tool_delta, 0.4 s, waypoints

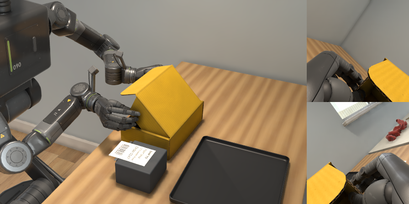R -51 626 978, 98 17 -14, -10 -22 -97, 3, tips 16 36 124, 24 57 127, 5 51 124, -12 57 120, -28 49 109. L 64 628 1199, 67 17 -72, -74 23 -64, 0, tips 12 -38 124, 20 -56 126, 5 -52 125, -12 -49 121, -28 -50 110. Base. Camera 753, 0 51 86, 100 -1 0

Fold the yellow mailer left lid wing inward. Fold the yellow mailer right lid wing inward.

R498499502501499500515t500490500i501511498m500511501r500511501l500512500 L500500502499500501499t505487496i500515494m500502499r500501500l500500500 B500500500
